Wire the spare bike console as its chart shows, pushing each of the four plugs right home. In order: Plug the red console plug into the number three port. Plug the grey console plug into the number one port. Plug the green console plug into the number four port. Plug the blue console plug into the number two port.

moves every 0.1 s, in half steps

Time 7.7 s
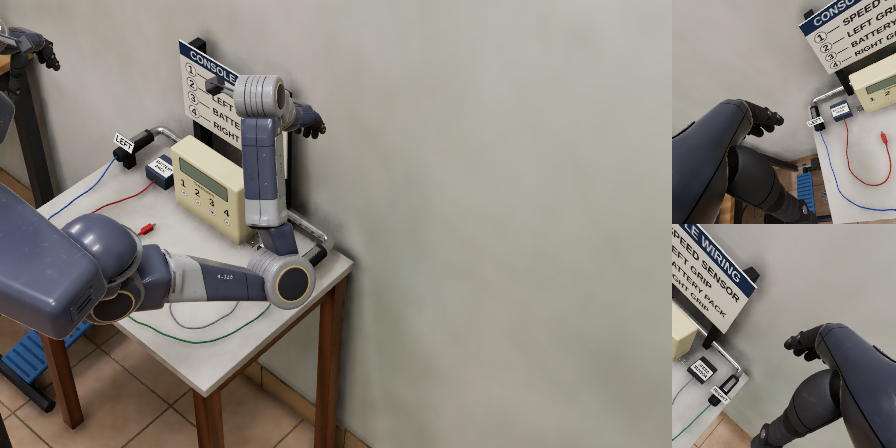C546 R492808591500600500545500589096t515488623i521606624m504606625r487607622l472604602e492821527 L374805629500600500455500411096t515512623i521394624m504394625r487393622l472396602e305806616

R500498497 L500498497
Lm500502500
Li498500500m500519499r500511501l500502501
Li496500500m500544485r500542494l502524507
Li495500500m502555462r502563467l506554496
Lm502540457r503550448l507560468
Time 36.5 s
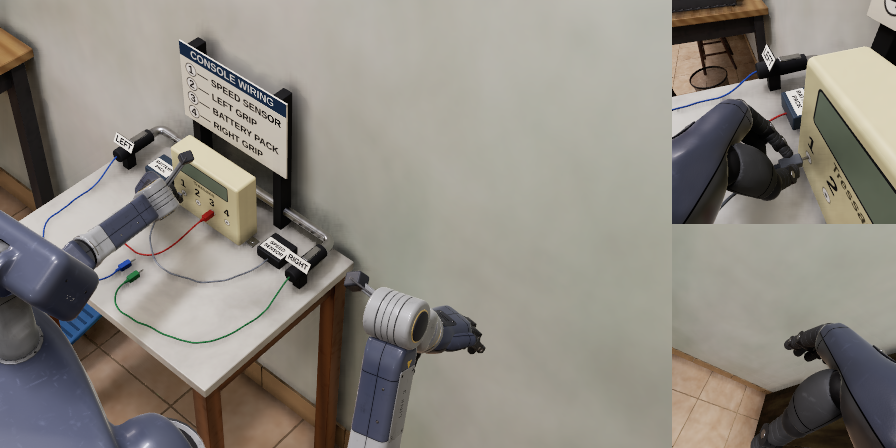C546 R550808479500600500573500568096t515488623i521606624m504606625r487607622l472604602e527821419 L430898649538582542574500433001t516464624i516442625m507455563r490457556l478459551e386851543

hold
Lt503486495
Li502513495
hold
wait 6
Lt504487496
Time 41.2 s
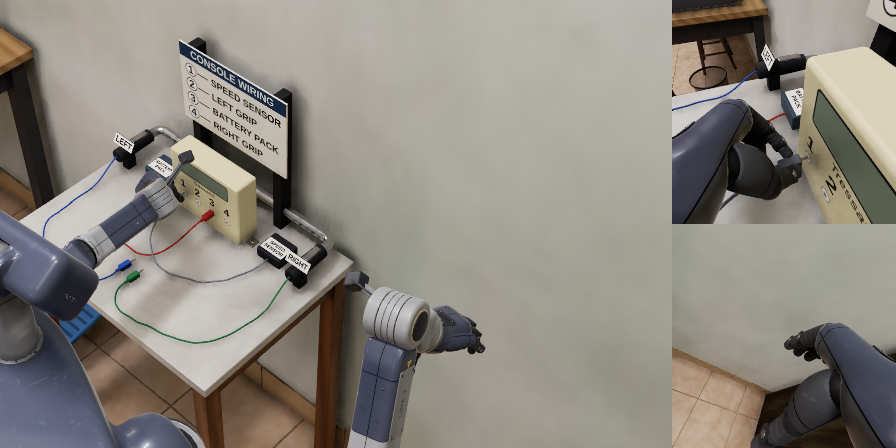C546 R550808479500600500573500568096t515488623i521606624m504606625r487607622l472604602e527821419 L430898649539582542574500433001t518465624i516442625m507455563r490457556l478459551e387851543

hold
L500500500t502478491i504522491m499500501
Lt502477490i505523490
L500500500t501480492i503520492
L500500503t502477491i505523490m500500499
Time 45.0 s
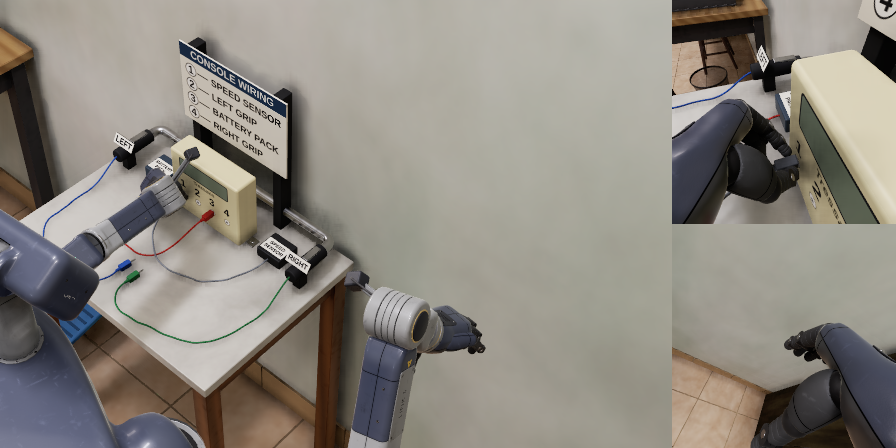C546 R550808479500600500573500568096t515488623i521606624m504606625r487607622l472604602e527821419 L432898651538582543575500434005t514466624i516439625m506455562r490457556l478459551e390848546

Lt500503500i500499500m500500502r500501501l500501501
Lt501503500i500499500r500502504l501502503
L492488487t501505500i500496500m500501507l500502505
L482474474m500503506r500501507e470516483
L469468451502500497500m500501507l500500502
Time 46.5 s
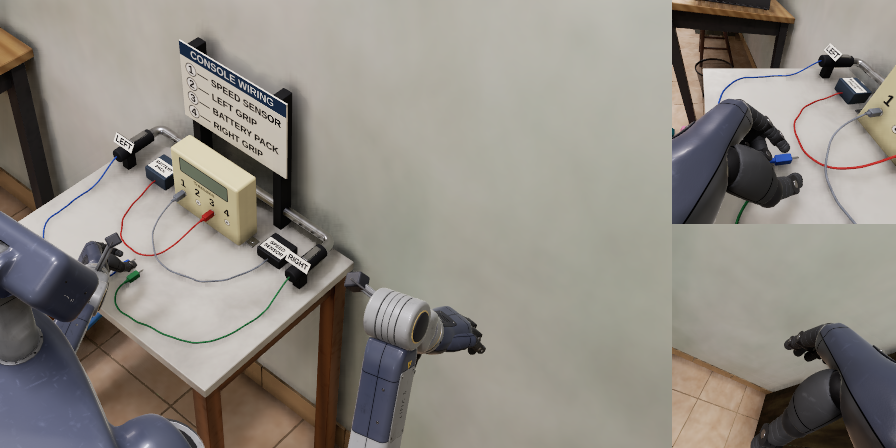C546 R550808478500600500573500568096t515488623i521606624m504606625r487607622l472604602e527821419 L409897599552566555573500431014t515474625i515433625m506457574r490460566l479461559e390868477

L482546457505500496500
L488532479
hold
hold
hold
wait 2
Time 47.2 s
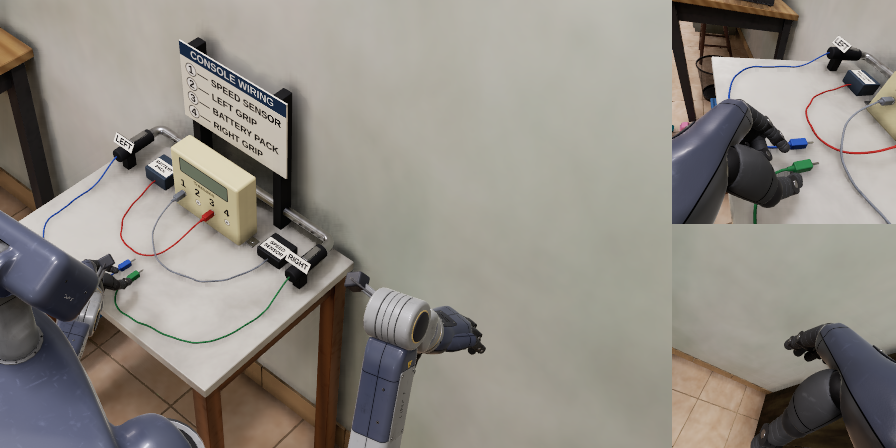C546 R550808479500600500573500568096t515488623i521606624m504606625r487607622l472604602e527821419 L407903595552564556573500432014t515474625i515433625m506457574r490460566l479461559e395866470

hold
L497500500
hold
L497500500
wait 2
L503504510495500504500
L510510520490500507500
L514516525487500511500
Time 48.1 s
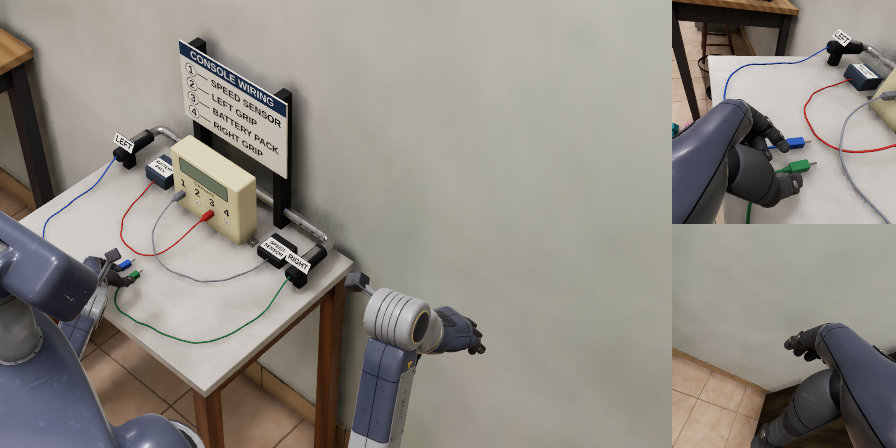C546 R550808478500600500573500568096t515488623i521606624m504606625r487607622l472604602e527821419 L409904598550569553573500432014t515474625i515433625m506457574r490460566l479461559e393867474

L514522525486500512500
L509524519491500509500
L503524510t500498500
L500520503t500494499i500505499
L500514500t500498500i500502500
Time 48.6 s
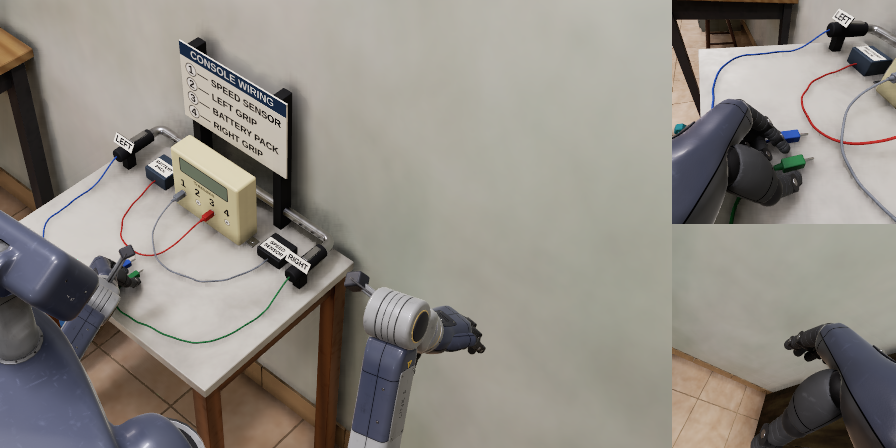C546 R550808479500600500573500568096t515488623i521606624m504606625r487607622l472604602e527821419 L411910602546574549573500432010t516471624i515435625m506457574r490460566l479461559e388869482

Lt500495499i500504499
Lt499501500i500499500
L498506499t499497500i500503500
hold
Lt498496500
Lt498495500i500504500
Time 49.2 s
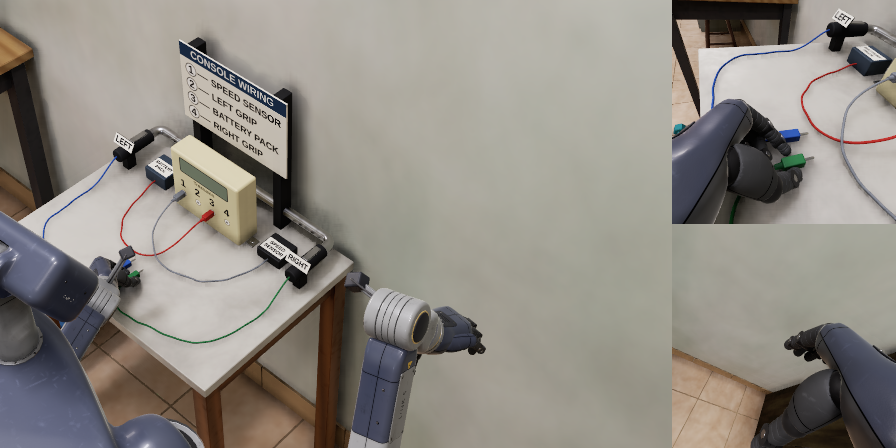C546 R550808478500600500573500568096t515488623i521606624m504606625r487607622l472604602e527821419 L411911602546574549573500432007t517469625i516437625m506456574r490460566l479461559e388869482

Lt498495500
Lt498495500i500504500
Lt498494499i500505500
Lt498496498i500503499
Lt499491497i501508497m500500499r500500498l500500499
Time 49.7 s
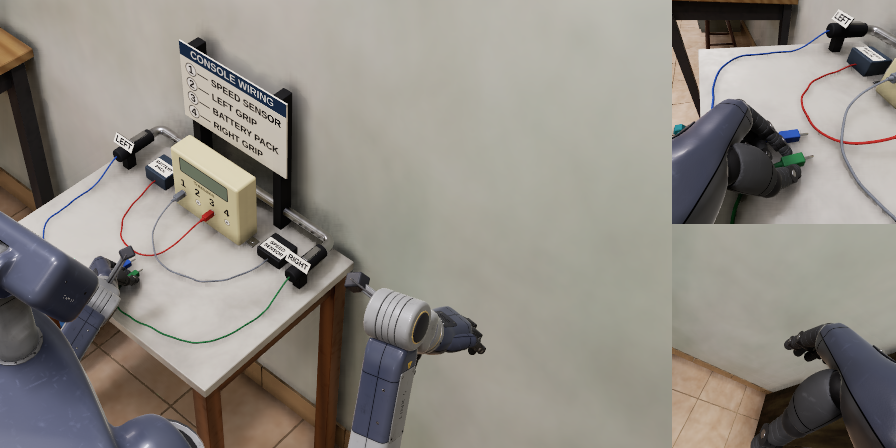C546 R550808478500600500573500568096t515488623i521606624m504606625r487607622l472604602e527821419 L411911602546574549573500432002t517465625i516440626m506456574r490460566l479461559e388869482

Lt500486495i502513495m500500497r500500497l501500497
L501504498t500485495i502514495
L504490501m500500497r500500497l501499497
L510470503m500500497r500500497
L520444510500498500500t500489496i502512496m500500497l500500498
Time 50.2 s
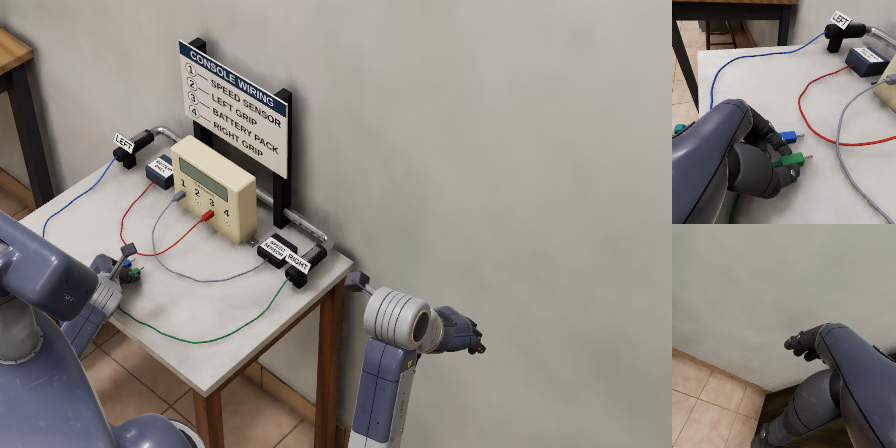C546 R550808479500600500573500568096t515488623i521606624m504606625r487607622l472604602e527821419 L412908602546574549573500432000t516463624i516440625m507456570r490460562l479460555e387869483

L531430515t500493498i501507498m500500497r500500497l500500498
L548436522500496500500t500495498i501506498m500500497l500499498
L565450530498494499500t500493498i501508498m500500497r500499498
L577474536498492499500t501491497i502509497m500500497r500499498l500499499
L584490541500494500500t501489497i502510497l500499499
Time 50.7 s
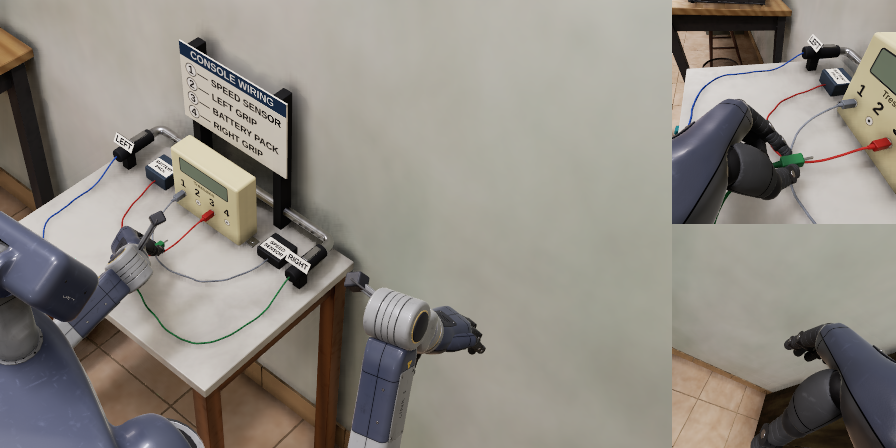C546 R550808478500600500573500568096t515488623i521606624m504606625r487607622l472604602e527821419 L425894608544574551576500435001t516464624i516440625m507456566r490459559l479459553e378869504

L587498540500494500500t502488496i502511496m500499498r499499498l500499499e509468625
L585502539500494500500t502486496i502513496l500499499e530462613
L577510541500494500500t502486495i502513495r500499499e546462593
L566514538m500500499r500499499e553464573
L547516531500498500500
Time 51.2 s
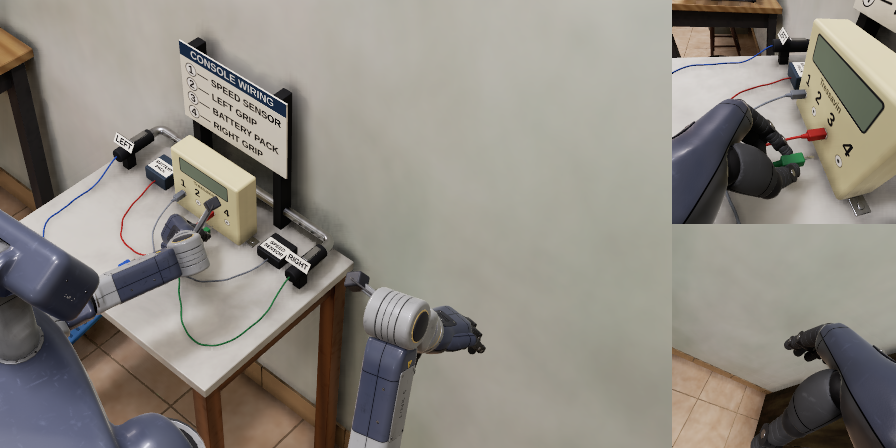C546 R550808479500600500573500568096t515488623i521606624m504606625r487607622l472604602e527821419 L449896621540574553580500440000t517463624i516441625m507455563r490458556l478458551e386859532

L526516522
L510510510
Lt501489496i501512496
Lt501493498i500507498
Lt501495498i500506498m500500501
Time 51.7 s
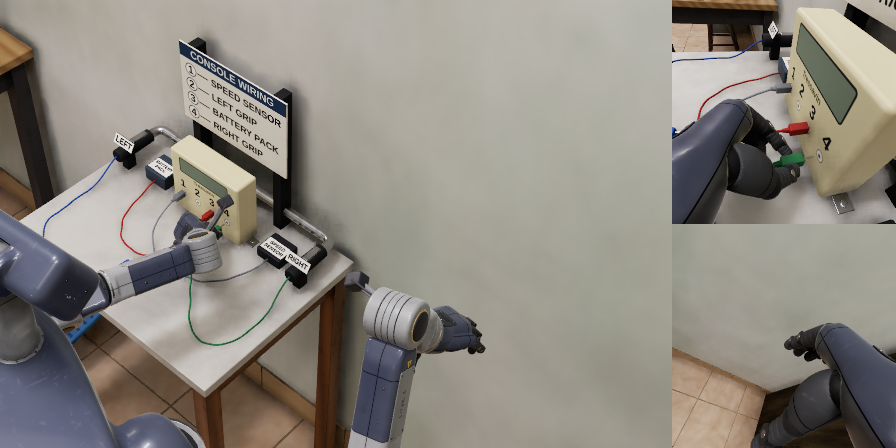C546 R550808479500600500573500568096t515488623i521606624m504606625r487607622l472604602e527821419 L453899624540574554580500440001t517463624i516440625m507455563r490457556l478458551e391857535

Lm500500502r500500501l500501501
hold
L502498501498498499500t501494499
L505498504
L504496505
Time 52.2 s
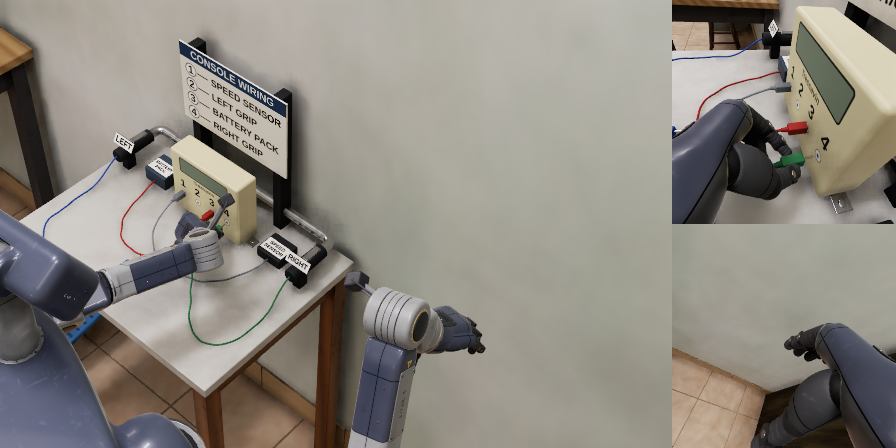C546 R550808479500600500573500568096t515488623i521606624m504606625r487607622l472604602e527821419 L454899624540575553580499441002t517464624i516440625m507455564r490457557l478459552e391856536

L504498505
L502498504
L502498504
hold
hold
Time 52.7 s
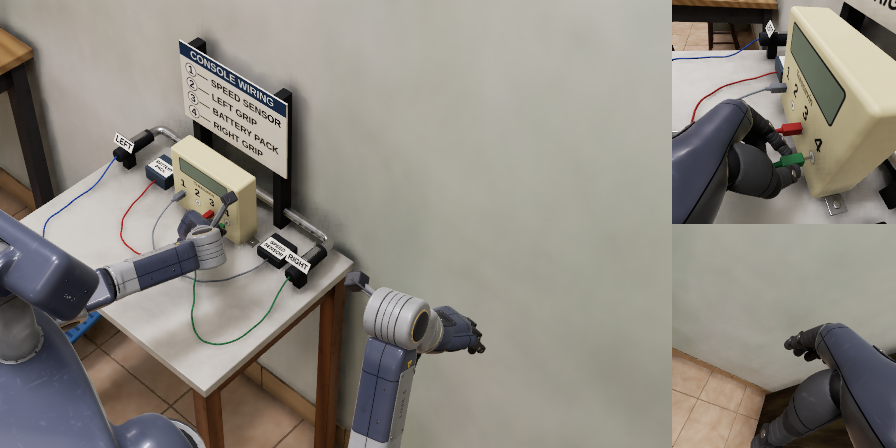C546 R550808479500600500573500568096t515488623i521606624m504606625r487607622l472604602e527821419 L455899626540575553580499441002t517464625i516440625m507455564r490457557l478459552e393855537

L498498499
Lt501489497i501510497m500501501r500500501l501500501
L502498501t502484494i503515495l501500500
L504498505m500500499r500500499
L505498506500498500500i503516494l500499499
L506498505500496500500t503482493i503520492
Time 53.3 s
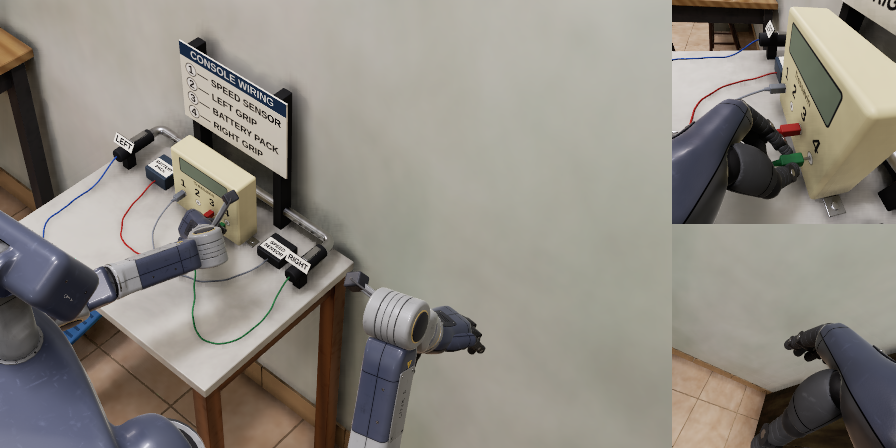C546 R550808478500600500573500568096t515488623i521606624m504606625r487607622l472604602e527821419 L455898626539575553581499441000t516463624i517440625m507456564r490458557l478459552e394855538

L506498505500496500500t503479491i503523490m500499499r500499499
L508500506500496500500t504476489i504526488l500500499
L509498504501496498500t504473488i502529486
L510496503501496498500t507470486i501532483
L508500503500496500500t509469484i505533482
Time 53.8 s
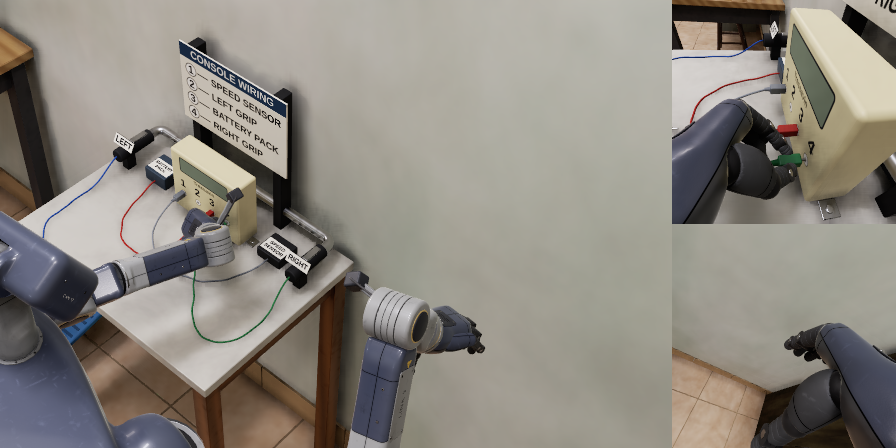C546 R550808479500600500573500568096t515488623i521606624m504606625r487607622l472604602e527821419 L456898627537575555584499445000t514462624i516441625m507455563r490457556l478458551e397853539

L508500506500496500500i506532483
L510500507
L510498507501498498500
L511500508501498498500
L511500508
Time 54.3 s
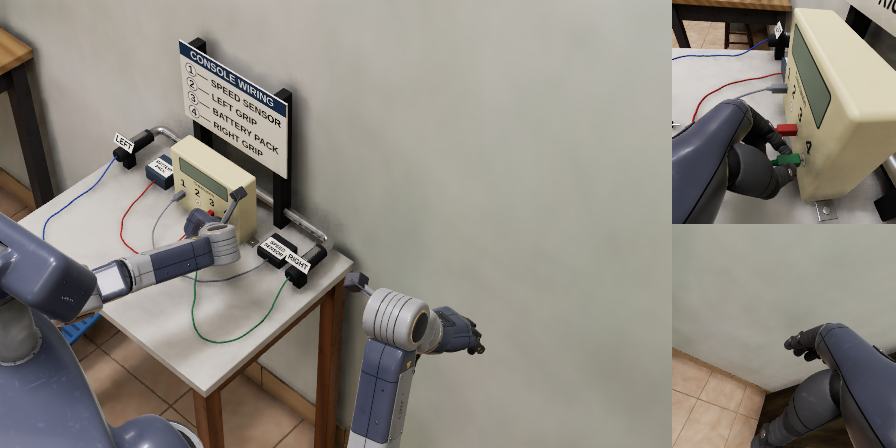C546 R549808478500600500573500568096t515488623i521606624m504606625r487607622l472604602e527821419 L457898628534575557586500449000t513461623i516440625m507455563r490457556l478458551e400851540

L513498509t511470485
L514498508
L516498509
hold
L511498508
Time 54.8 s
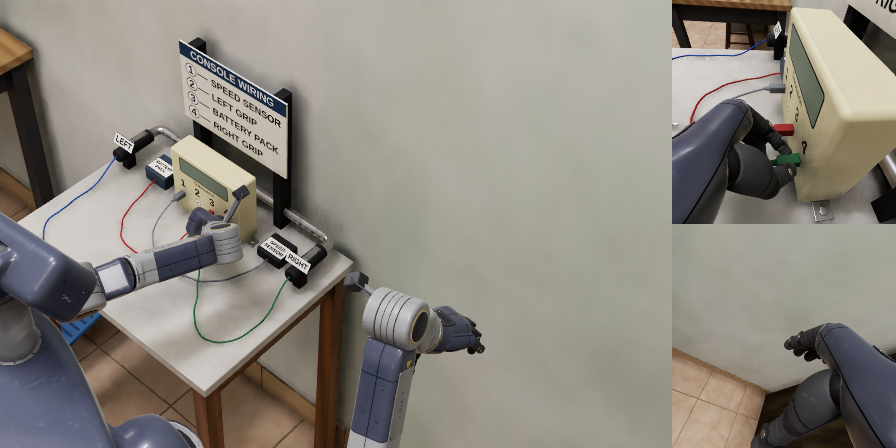C546 R549808479500600500573500568096t515488623i521606624m504606625r487607622l472604602e527821419 L458898628534575557586500449000t513461623i516440625m507455563r490457556l478458551e401850541

L509498509501504498500
L502500504501510498500t512470485
L496500499501516498500
L496500499500514500500
hold
